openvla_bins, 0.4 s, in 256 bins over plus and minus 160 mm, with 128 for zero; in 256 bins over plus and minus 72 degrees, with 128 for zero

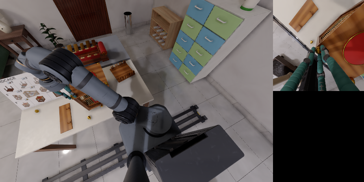R -444 33 658, -1 50 86, -41 -79 46, 23. Base. Camera 875, 0 -50 -87

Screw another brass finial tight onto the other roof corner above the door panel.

128 128 128 128 166 194 27 128 128 128
